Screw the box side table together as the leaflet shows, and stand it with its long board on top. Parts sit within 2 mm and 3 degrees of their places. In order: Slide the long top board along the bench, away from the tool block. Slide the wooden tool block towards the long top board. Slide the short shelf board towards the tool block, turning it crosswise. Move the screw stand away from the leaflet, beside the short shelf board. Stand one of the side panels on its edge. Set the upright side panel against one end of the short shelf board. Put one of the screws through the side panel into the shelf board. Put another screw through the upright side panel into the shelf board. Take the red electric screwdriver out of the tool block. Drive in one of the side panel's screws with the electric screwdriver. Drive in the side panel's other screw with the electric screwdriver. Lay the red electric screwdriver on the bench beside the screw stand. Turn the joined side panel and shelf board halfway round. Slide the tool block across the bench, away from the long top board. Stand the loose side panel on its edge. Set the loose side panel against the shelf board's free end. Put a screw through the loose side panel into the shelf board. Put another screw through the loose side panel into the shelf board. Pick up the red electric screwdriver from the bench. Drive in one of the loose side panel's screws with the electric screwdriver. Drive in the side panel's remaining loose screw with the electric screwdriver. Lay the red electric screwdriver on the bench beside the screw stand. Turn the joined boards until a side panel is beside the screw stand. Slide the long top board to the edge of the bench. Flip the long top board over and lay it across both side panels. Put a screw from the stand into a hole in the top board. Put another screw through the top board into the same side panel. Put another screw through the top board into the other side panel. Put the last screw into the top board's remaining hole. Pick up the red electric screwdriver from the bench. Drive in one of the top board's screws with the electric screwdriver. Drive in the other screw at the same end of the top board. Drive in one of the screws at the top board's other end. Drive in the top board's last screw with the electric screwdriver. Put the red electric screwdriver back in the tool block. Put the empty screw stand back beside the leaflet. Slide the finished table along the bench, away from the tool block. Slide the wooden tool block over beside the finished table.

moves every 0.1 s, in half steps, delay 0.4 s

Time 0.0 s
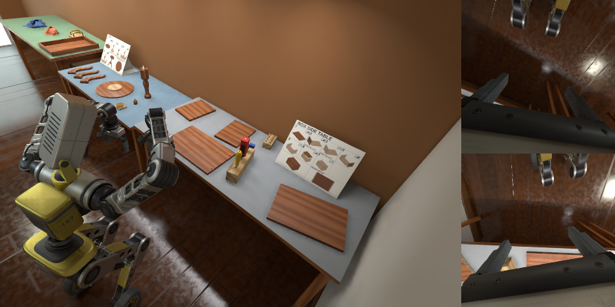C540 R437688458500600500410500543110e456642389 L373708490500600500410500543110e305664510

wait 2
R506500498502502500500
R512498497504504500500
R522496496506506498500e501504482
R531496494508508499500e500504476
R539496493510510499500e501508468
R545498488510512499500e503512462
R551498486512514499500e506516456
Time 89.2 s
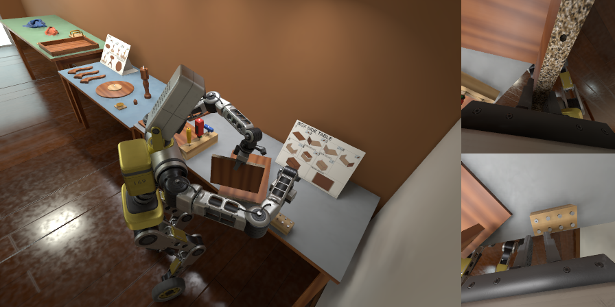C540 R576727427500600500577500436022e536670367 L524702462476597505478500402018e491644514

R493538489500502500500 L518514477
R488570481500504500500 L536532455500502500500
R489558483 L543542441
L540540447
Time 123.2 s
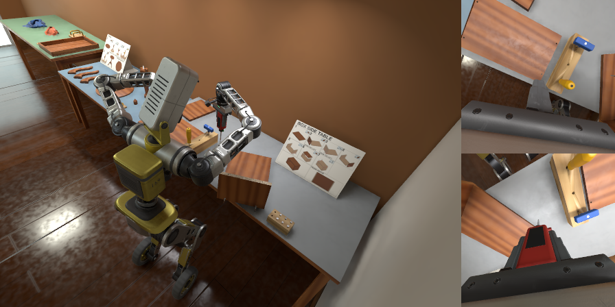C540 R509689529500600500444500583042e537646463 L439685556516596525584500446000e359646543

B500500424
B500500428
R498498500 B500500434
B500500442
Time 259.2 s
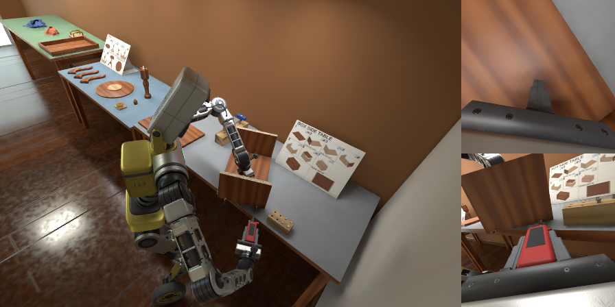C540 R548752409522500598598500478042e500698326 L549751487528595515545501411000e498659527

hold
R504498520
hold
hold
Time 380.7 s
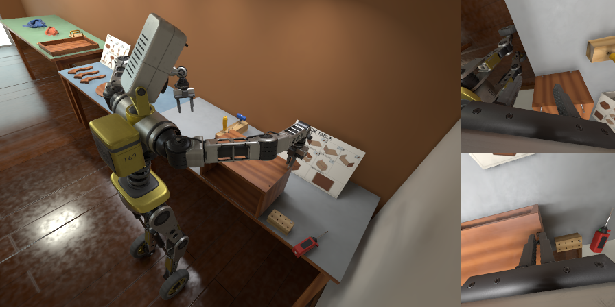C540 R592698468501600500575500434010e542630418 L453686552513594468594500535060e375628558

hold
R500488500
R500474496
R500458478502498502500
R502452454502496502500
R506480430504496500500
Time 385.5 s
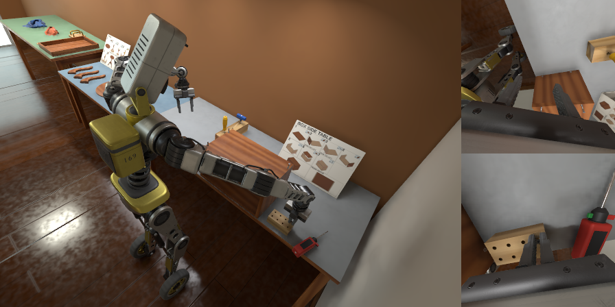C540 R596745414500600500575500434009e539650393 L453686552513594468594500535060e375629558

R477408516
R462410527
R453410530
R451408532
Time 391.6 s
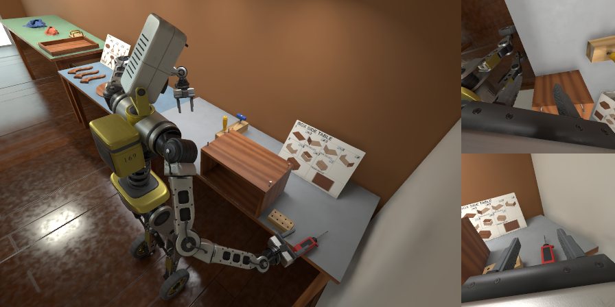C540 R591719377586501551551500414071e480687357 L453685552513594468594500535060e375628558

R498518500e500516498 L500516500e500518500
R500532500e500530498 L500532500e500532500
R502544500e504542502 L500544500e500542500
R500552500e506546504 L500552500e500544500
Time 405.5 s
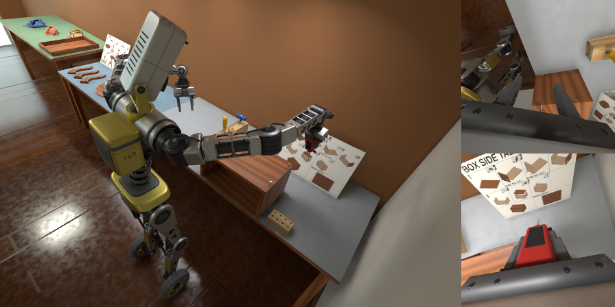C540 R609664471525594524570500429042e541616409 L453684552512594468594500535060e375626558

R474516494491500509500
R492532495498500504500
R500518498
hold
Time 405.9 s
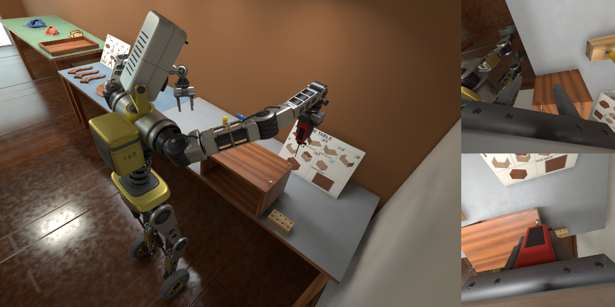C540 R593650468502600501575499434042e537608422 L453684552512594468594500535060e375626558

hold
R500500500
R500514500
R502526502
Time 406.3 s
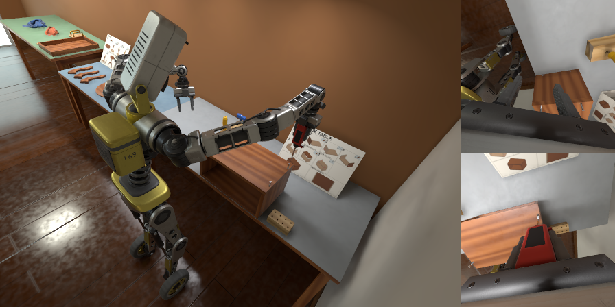C540 R592654468500600500575500434042e538609420 L453684552512594468594500535060e375626558

R502520502
R500506500
hold
hold
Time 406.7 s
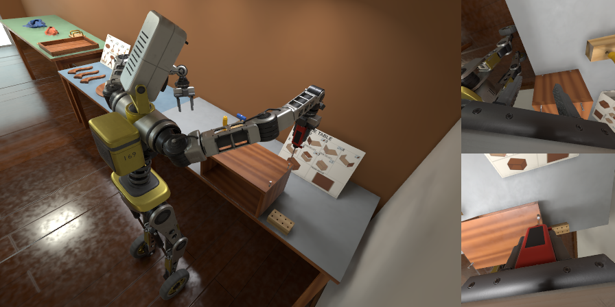C540 R592657468500600500575500434042e539610420 L453684552512594468594500535060e375626558

R500498500
hold
R498502500
R496510500
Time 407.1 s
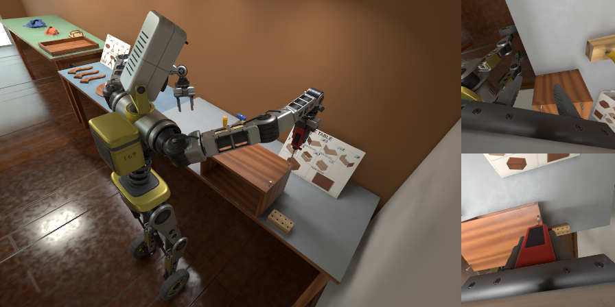C540 R592658468500600500575500434042e539611419 L453684552512594468594500535060e375626558

R498516500
R498516500
R498512500
R500512498
R500516500
R502516500
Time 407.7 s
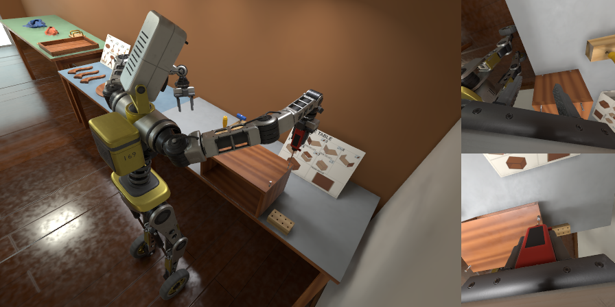C540 R592661468500600500575500434042e539612418 L453684552512594468594500535060e375626558

R502518500
R502520500
R502520500
R502522500
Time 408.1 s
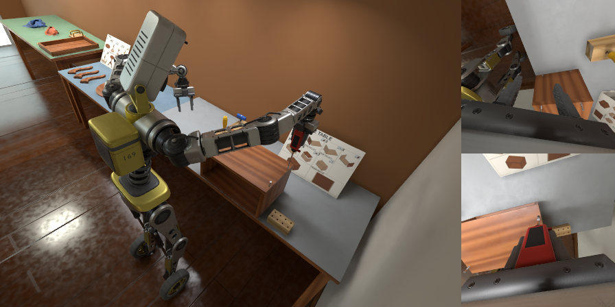C540 R592662468501600501575500434042e539612418 L453684552513594468594500535060e375626558

hold
R504524498
R502518496 L502500500
R500520496
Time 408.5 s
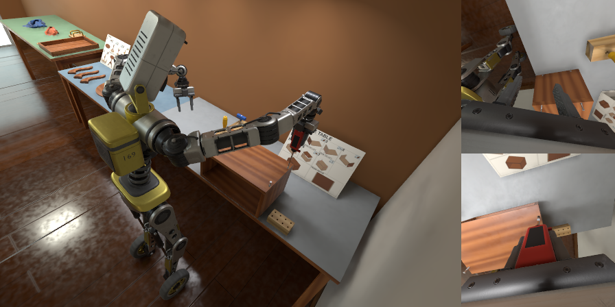C540 R591662468501600501575500434042e539612418 L452684552513594468594500535060e375626558

R500520498
R500522500
R500522502
R500522502
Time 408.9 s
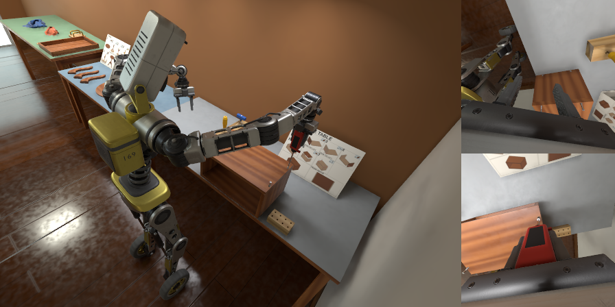C540 R592663468501600501575500434042e540613417 L452684551513594468594500535060e375626558

R502522502
R504522502
R506522500
R504522498
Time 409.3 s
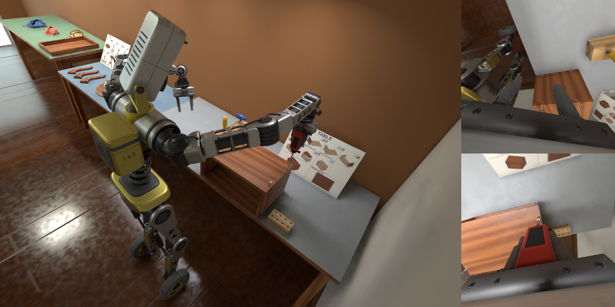C540 R591663468502600500575499434042e540613418 L452684551513594468594500535060e375626558

R502522498
R500522496
R500522498
R498522500
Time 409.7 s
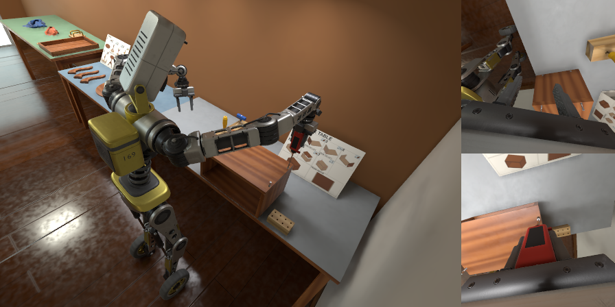C540 R592664468501600500576499435042e540613418 L452684551513594468594500535060e375626558

R500524502
R502524502
R504526502
R504526502
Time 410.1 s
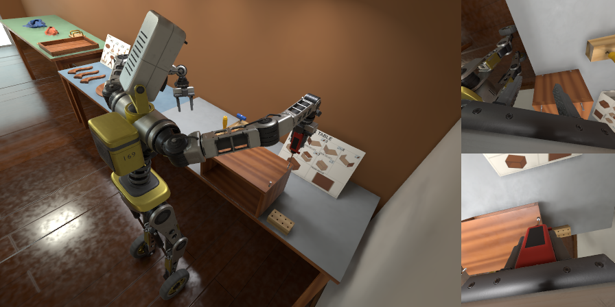C540 R592664468501600501576499435042e540613417 L452684551513594468594500535060e375626558

R504526502
hold
R504526502
hold
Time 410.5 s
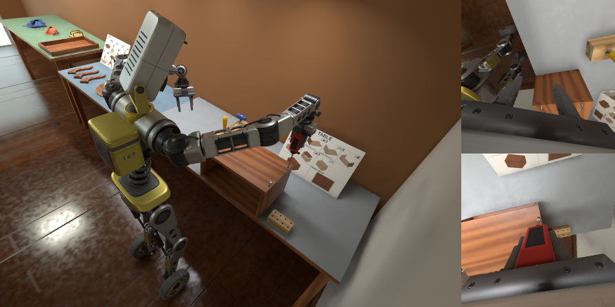C540 R592665468501600500576499435042e540614418 L452684551513594468594499535060e375626558

hold
R504526502
hold
hold
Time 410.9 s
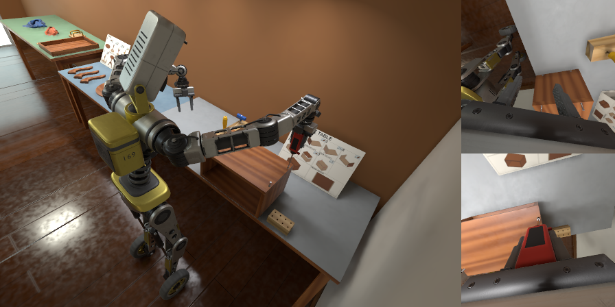C540 R592666468501600500576499435042e540614419 L452684551513594468594499535060e375626558

R504524502
R502524502
R502524500
R504524500
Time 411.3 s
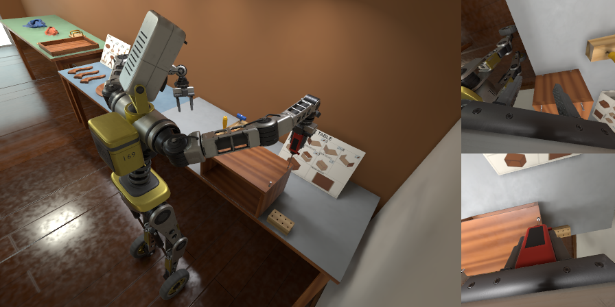C540 R592666468501600499576499435042e540614419 L452684551513594468594499535060e375626558

R504524500
hold
R502524502
hold
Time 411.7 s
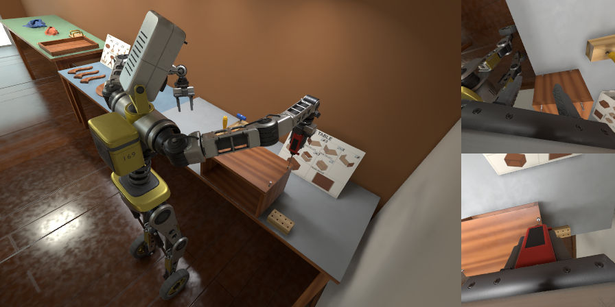C540 R592667468501600500577499436042e540615418 L452684551513594468594499535060e375626558

hold
R504522500
hold
hold
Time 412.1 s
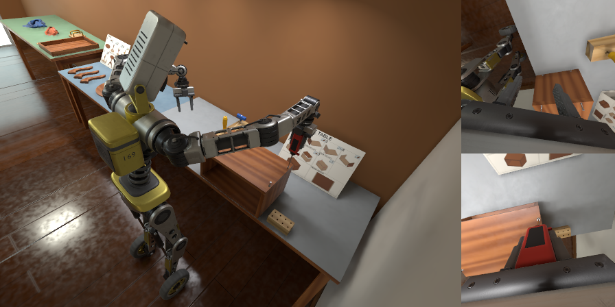C540 R592667468501600499577499436042e540615418 L452683551513594468594500535060e375626558

hold
hold
R502522502
R502524502
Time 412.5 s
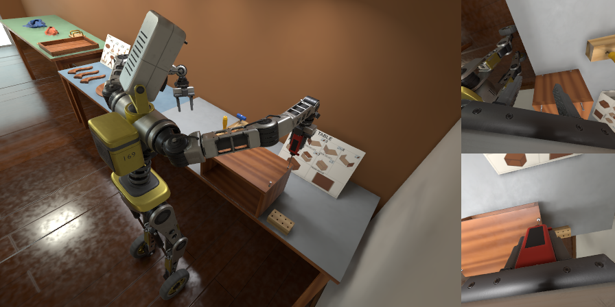C540 R592668468501600500576499436042e540615418 L452684551513594468594500535060e375626558

R502526500
hold
R504526500
hold
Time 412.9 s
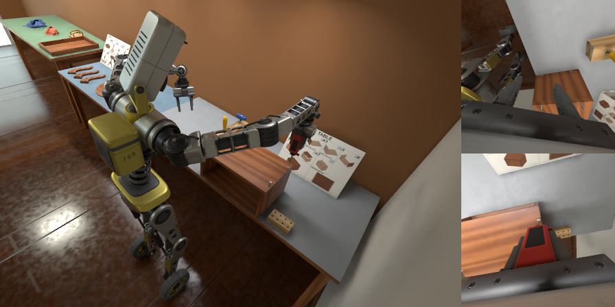C540 R592668468501600500577499436042e540615418 L452683551513594468594499535060e375626558

R504526502
R502526500
R502526500
hold
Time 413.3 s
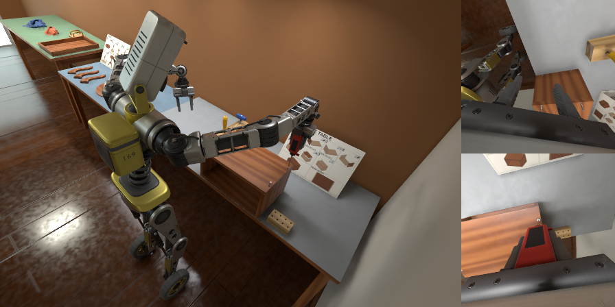C540 R592668468501600500577499436042e540615418 L452683551513594468594499535060e375626558

R504526500
hold
hold
R502526502
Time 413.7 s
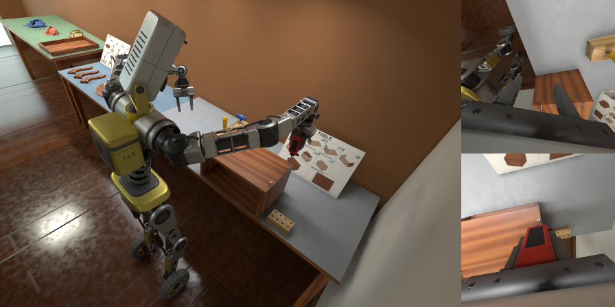C540 R592669468501600500577499437042e540615418 L452684551513594468594499535060e375626558

hold
hold
R504526500
hold
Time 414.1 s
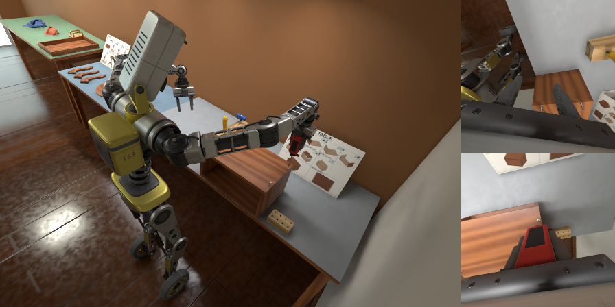C540 R592669468501600500577499437042e540616418 L452684551513594468594500535060e375626558

hold
hold
R502524500
R502524500
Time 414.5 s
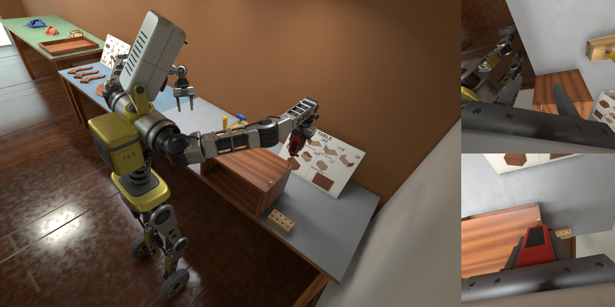C540 R592670468501600500577499437042e540616418 L452683551513594468594499535060e375626558

R504526500
hold
hold
R502524500
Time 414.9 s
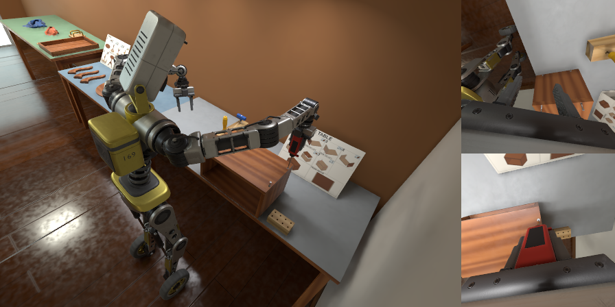C540 R592670468501600500578499437042e540616418 L452683551513594468594499535060e375626558

R502514500502508502500
R504504500502504502500
R504500500502502502500
R502496500502500500500
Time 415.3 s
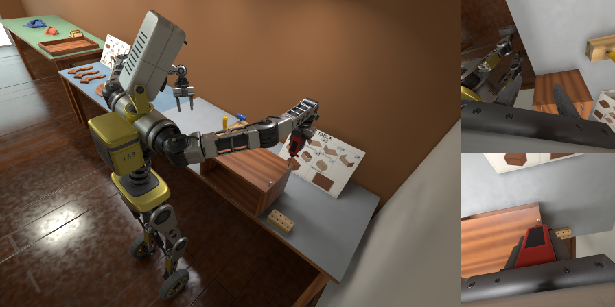C540 R592670468501600500578499437042e540616418 L452683551513594468594499535060e375626558

R500494502500500500500
hold
R500496502
hold
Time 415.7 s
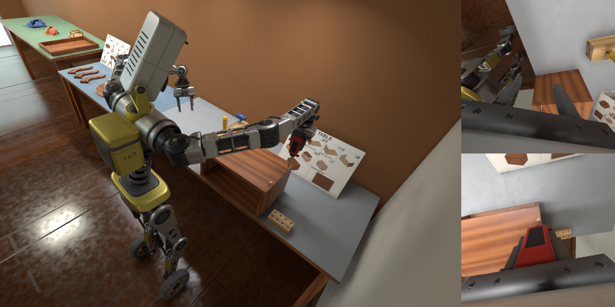C540 R592670468500600500579500438042e540616418 L453684552512594468594500535060e375626558

hold
R500480500
R500462500
R498442500
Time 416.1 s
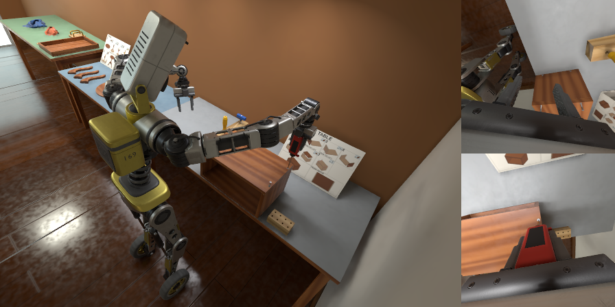C540 R592670469500600499578500438042e540616419 L453683552512594468594500535060e375626558

R494436496
R478446474
R458468450500502500500
R445482433502504500500
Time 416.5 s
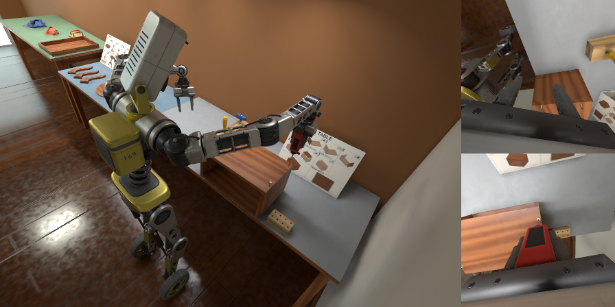C540 R592663468500600500578500438042e539613419 L453684552512594468594500535060e375626558

R440490429
R436492427500502500500
R436492427500504502500
R436492427500504502500
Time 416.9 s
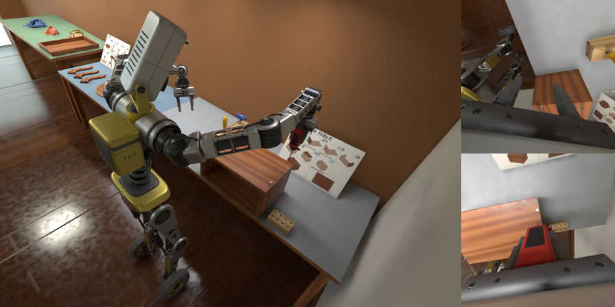C540 R585655460501600501578500437042e539609404 L453684551512594468594500535060e375626558

R437494431500504502500e475522416
R450502444
R467508463
R483508483
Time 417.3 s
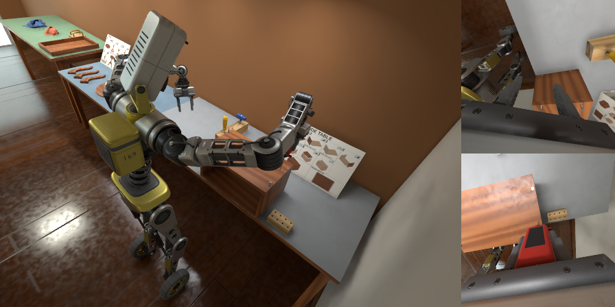C540 R573653446501600501576500435042e537611387 L453684552512594467594500535060e375626558

R494502496500500500500
hold
hold
R502516500500502500500
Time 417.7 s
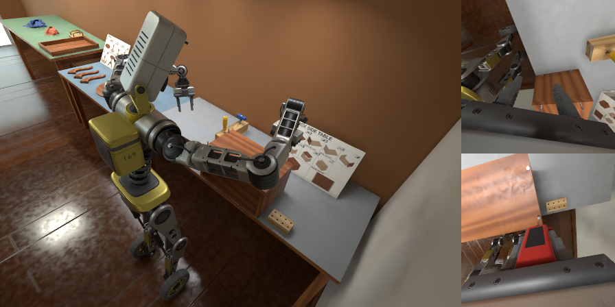C540 R564654436500600501576500435042e532616372 L453684552512594468594500535060e375626558

R504532502
R504524500
R502506500
hold
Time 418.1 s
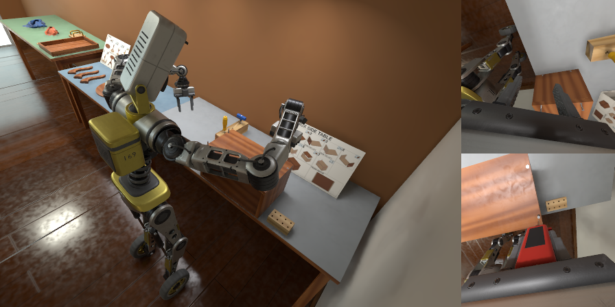C540 R564655436501600501575500434042e532616372 L453684552512594468594500535060e375626558

hold
R498502500
R498510500
R498514500
R500514500
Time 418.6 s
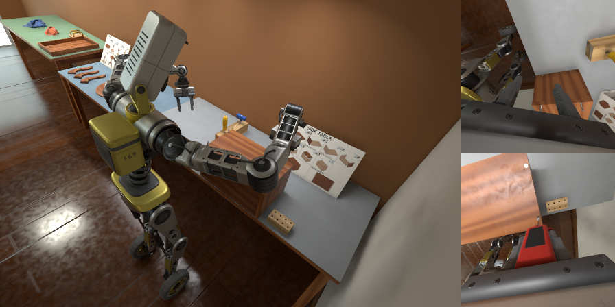C540 R564659436500600501575500434042e532618372 L453684552512594468594500535060e375626558

R500512500
R500512500
R500516500
R500518500
